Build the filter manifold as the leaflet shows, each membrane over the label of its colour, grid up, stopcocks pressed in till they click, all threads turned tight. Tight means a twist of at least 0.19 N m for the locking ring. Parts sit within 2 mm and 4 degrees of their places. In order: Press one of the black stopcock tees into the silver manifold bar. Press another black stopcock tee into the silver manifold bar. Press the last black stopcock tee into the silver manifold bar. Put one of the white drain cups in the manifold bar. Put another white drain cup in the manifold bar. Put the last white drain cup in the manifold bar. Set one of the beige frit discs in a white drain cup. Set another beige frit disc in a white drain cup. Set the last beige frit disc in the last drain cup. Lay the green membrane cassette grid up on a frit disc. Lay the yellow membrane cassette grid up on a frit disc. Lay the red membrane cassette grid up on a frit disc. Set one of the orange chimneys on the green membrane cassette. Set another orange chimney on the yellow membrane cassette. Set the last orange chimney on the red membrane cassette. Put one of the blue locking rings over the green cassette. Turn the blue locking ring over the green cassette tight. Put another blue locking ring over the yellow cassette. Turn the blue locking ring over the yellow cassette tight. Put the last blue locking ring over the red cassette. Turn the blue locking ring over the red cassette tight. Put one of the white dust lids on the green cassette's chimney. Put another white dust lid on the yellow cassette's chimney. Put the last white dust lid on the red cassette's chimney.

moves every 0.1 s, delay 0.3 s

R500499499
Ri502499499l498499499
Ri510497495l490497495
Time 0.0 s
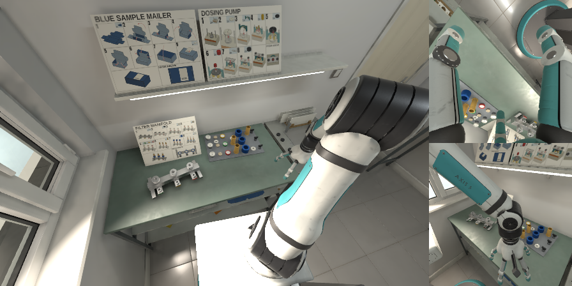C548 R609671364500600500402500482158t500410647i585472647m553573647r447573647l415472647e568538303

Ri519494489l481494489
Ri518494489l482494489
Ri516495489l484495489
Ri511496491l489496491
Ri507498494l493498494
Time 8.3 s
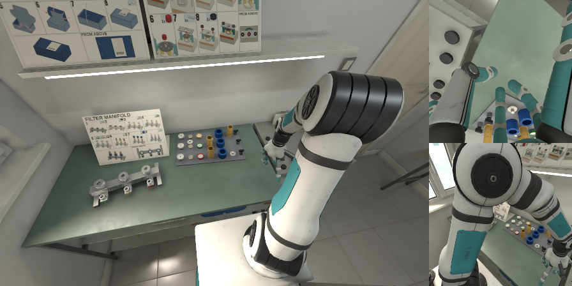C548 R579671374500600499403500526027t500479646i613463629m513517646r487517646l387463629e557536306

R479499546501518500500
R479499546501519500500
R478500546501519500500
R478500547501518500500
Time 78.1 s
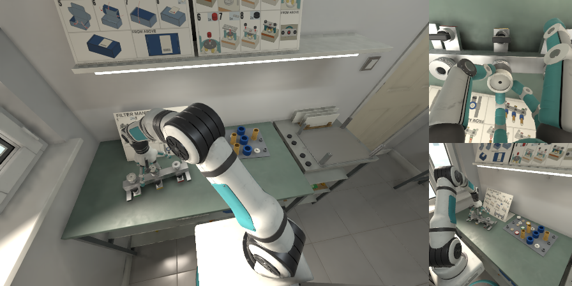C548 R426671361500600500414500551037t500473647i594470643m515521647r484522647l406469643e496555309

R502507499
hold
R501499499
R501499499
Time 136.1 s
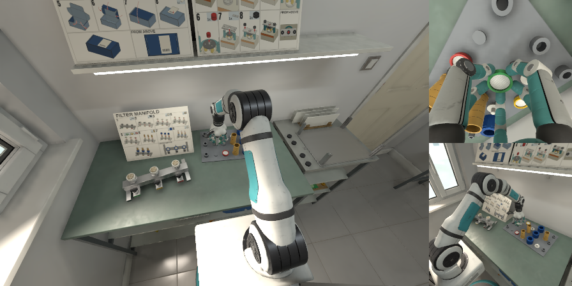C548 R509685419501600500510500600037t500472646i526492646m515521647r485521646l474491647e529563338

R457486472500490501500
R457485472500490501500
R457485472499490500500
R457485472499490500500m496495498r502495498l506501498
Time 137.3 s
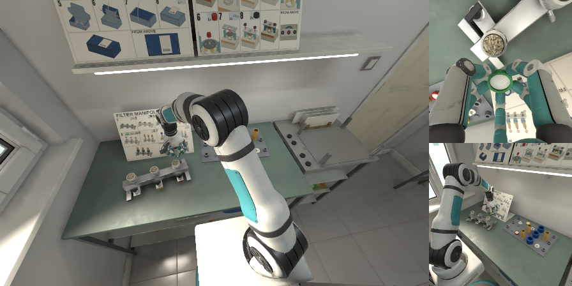C548 R449667382501600500464501593037t500472646i526492646m516521647r484521646l474491646e506552316

R456493471500490500500
R456493471500490501500
R456493471499490501500
R456492472499490500500
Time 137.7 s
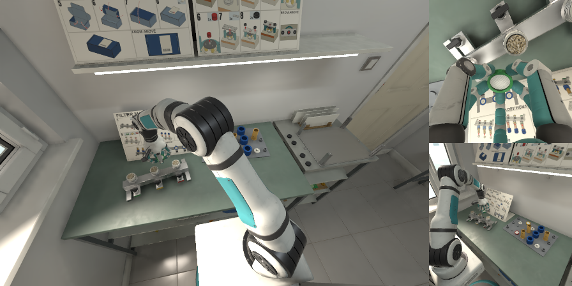C548 R430664370501600500450500587037t500472646i526492646m515521647r484521646l474491646e498555311

R459493474500490500500i494501498r503497499
R464494476500491501500
R473495481500494501500
R482496487500496501500
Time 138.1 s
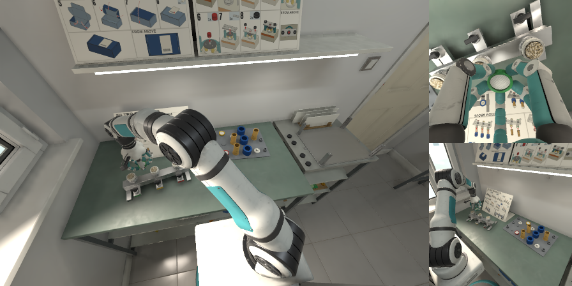C548 R412662359501600499439501579037t500472646i526492646m515521647r484521646l474491646e491559308

R492498493
R499498498
hold
hold
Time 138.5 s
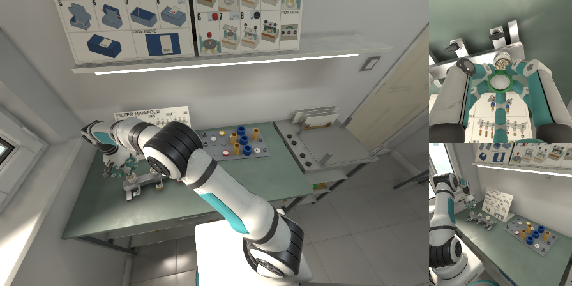C548 R400660351501600500431501573038t500472646i526492646m516521647r485522647l474491646e485564305

R502508499503500501500
R502518498506500501500r503495498
R502520498506500501500
R502517499504500501500
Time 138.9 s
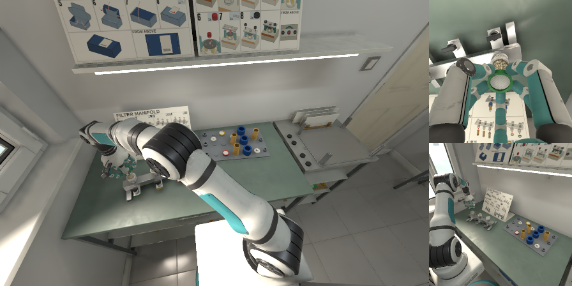C548 R399660351500600500431500573038t500472646i526492646m516521647r485522647l474491646e485564305

R502513500
R501509499
R501507499
R502506499
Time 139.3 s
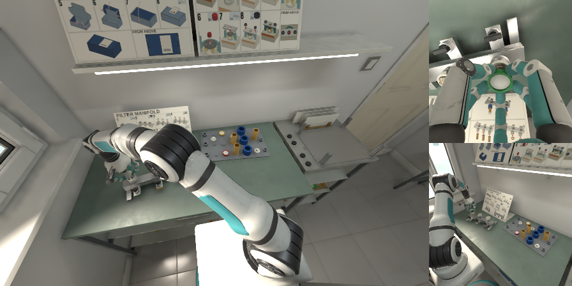C548 R399669351499600507431494572037t500472646i526492647m516521647r485521647l474491646e484565304

hold
hold
hold
R501498499
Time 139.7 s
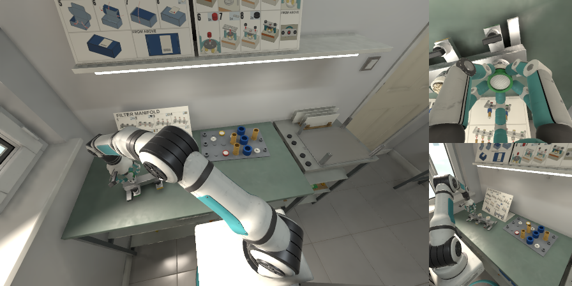C548 R399672351499600507431494572037t500472646i526492647m516521647r485521647l474491646e483566304

hold
R501498499
R501498499
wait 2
Rt500504498i495501498m497496498r502497498l504502498
Rt500501499i498500499m499499499r501499499l501501499
Rt500499500i501500500m500501500r500501500l499500500
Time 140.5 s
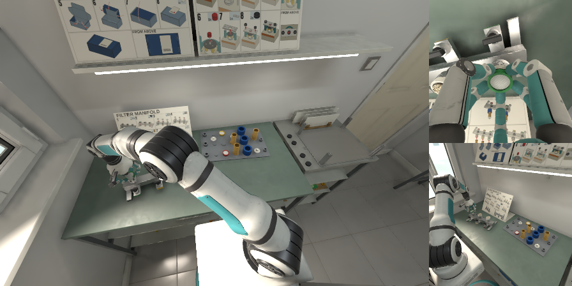C548 R399672351499600507431494572039t500472646i526491647m516522647r484522647l473492646e483566304

hold
Rt500499500i501500500m501501500r499501500l499499500
Rt500499500i501499500
Rt500497500i503499500m502502500r498502500l497499500
Rt500495500i505498500m504505500r496505500l496499500
Rt500496500r497504500l496499500
Rt500498500m502503500
hold
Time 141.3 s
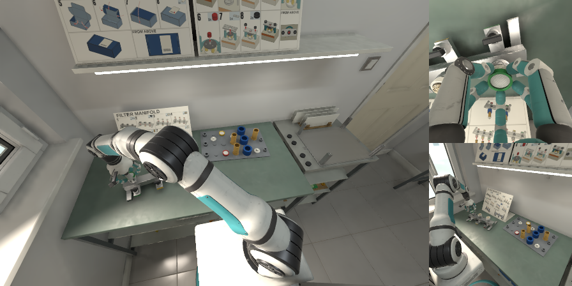C548 R399672351499600507431494572044t500469647i529491647m517523647r483524647l471491646e483566304

hold
R501497499t500499500i502500500m501502500r499501500l498499500
R501489499
R502481500t500499500i501500500r499501500
R506477502
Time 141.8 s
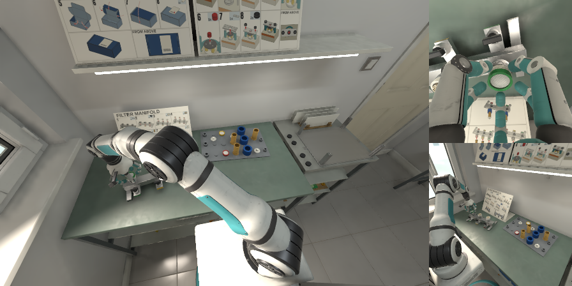C548 R399672351499600507431494572052t500466647i533489647m520527647r480527647l468490647e483566304

R511478507
R520484515500501500500
R530492523500502500500
R538497530499503500500
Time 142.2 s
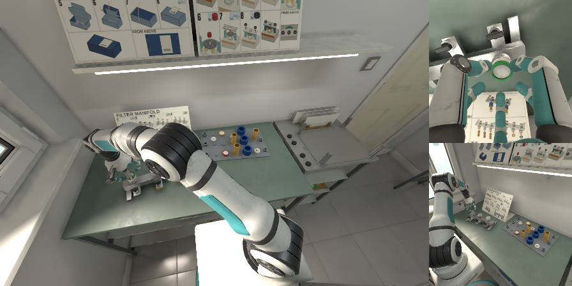C548 R401665352499600507431494572055t500465647i534489647m521529647r479528647l466489647e485563304

R542497533499504500500
R543498534499504500500
R543497535500503500500
R544498535500503500500
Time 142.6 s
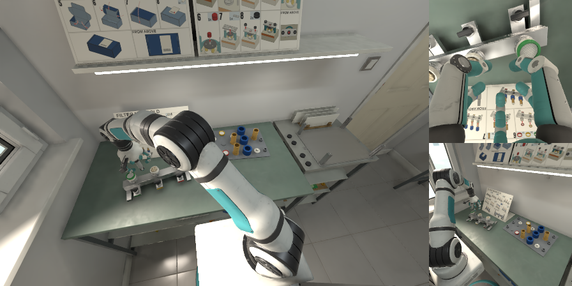C548 R414662363499600506434495575055t500465647i534489647m521529647r479528647l466489647e492558307

R544498534500503500500
R544498534499503500500
R543497534499504500500
R543497535500504500500
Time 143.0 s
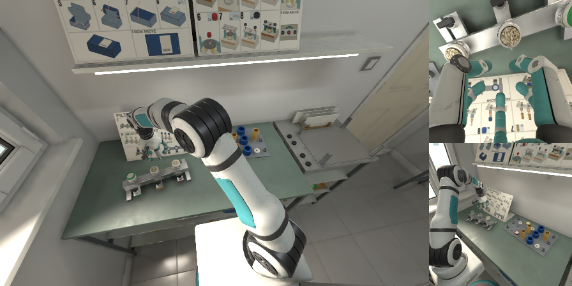C548 R434661380499600506438495578055t500465647i534489647m521529647r479528647l466489647e502554314

R544498534500503499500
R544498534499503499500
R543498535499504500500
R543498535500504500500
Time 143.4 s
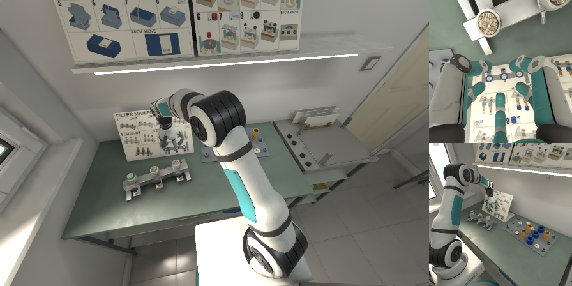C548 R450661393499600504442496581055t500465647i534489647m521529647r479528647l466489647e508553318

R544498534500503500500
R544498534500503500500
R543499534500503500500
R543504533499503499500
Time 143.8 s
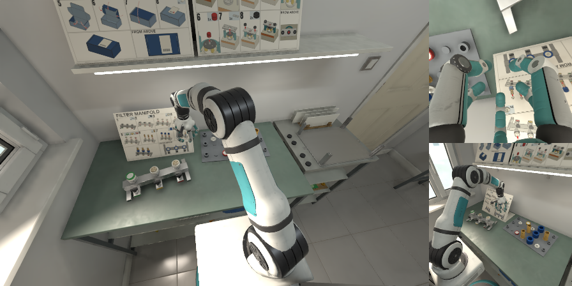C548 R469660409499600503446497584055t500465647i534489647m521529647r479528647l466489647e515555325

R542510533499504499500
R541515533500504500500
R540518533500503500500
R541519532500503500500
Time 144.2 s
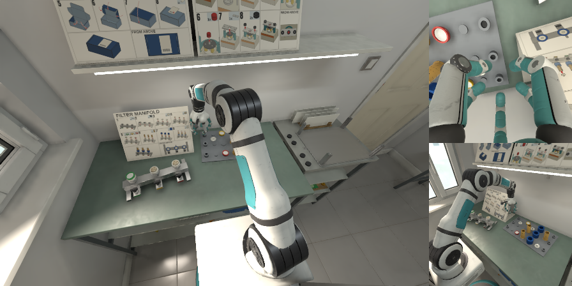C548 R487662424500600501450499587055t500465647i534489647m521529647r479528647l466489647e521559333

R540519531500503500500
R538518529500503500500
R534516526500503499500
R526512520
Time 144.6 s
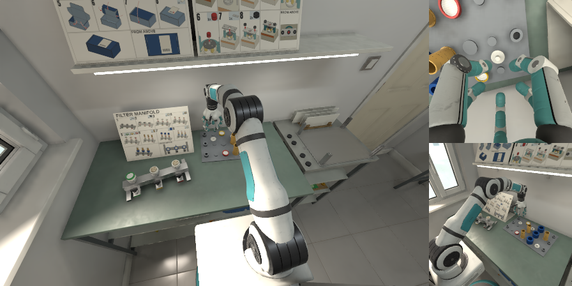C548 R506671440499600500455499589055t500465647i534489647m521529647r479528647l466489647e529574346

R518508513500501500500
R509503506
R504500501
hold
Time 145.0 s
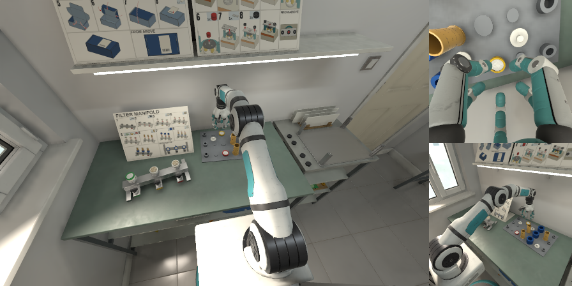C548 R517677449500600500457500590055t500465647i534489647m521529647r479528647l466489647e533583351

hold
R501510499501500500500
R501522498
R502532497
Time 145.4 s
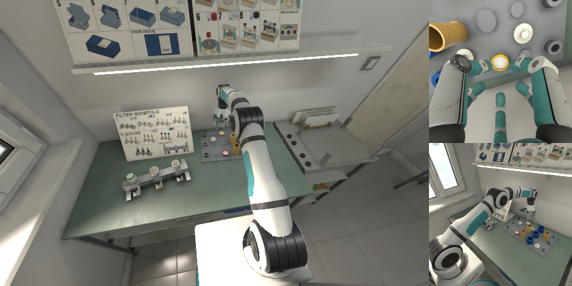C548 R518677450500600500458500591055t500465647i534489647m521529647r479528647l466489647e534586353

R502535498
R502530498
R501520498
R501509499
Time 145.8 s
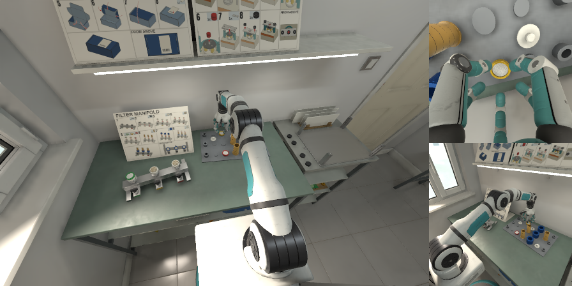C548 R519690449500600500458500591055t500465647i534489647m521529647r479528647l466489647e534591355

R500502499
hold
Rt500502500i498500500m498498500r501498500l502501500
Rt500505500i495501500m496495500r503496500l505502500
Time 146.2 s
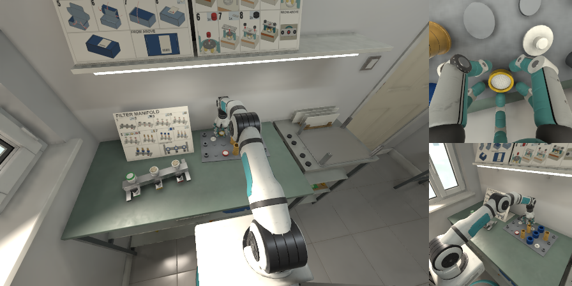C548 R519695449500600500458500591055t500465647i534489647m521529647r479528647l466489647e534594355

Rr503496500
Rt500505500i495502500m496495500r503496500l505502500
Rt500505500i495502500m496495500r503496500l505502500
Rt500505500i495502500m496495500r503496500l505501500
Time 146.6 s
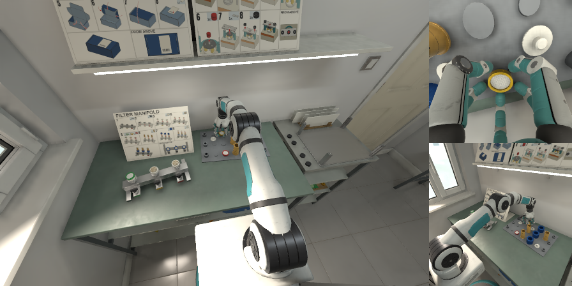C548 R518695449500600500458500591047t500469647i530490647m518525647r481525647l470490647e533594355

Rt500505500i495502500m496495499r503496500l505501500
Rt500501499i499500499m498497498r501499499l501500499
Rt500504498i494502497m496493496r504495497l506502497
Rt500505497i493502496m495492496r505494496l507503496
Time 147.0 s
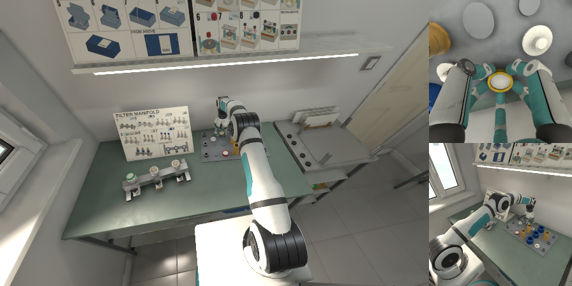C548 R518695449500600500458500591039t500473647i526492647m516522648r484523647l473491647e533594355

Ri494502497m495493497r504494497
R501499499i494502498m495494497
Rl507502498
hold
